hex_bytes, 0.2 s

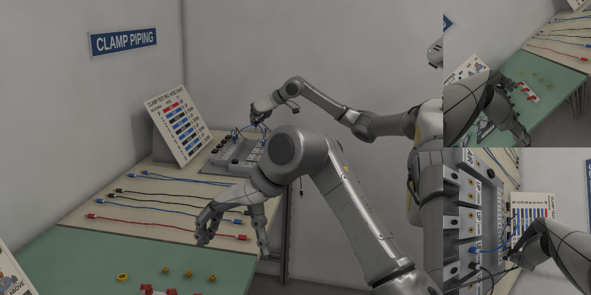R 144 465 1726, -21 75 63, -95 1 -33, 0, tips 17 41 134, 17 63 135, 7 49 67, -11 47 60. L 24 417 679, 0 100 0, 89 0 -45, 104, tips 9 10 133, 25 -112 135, 7 -113 135, -11 -113 131. Base. Camera 1469, 0 32 95, 100 1 0

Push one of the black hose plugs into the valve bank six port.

7159CD93F7FD7E27F3FFF8008008008008008008008008008008008007FC800802800800800000800800800800800800800800800800800800800800800
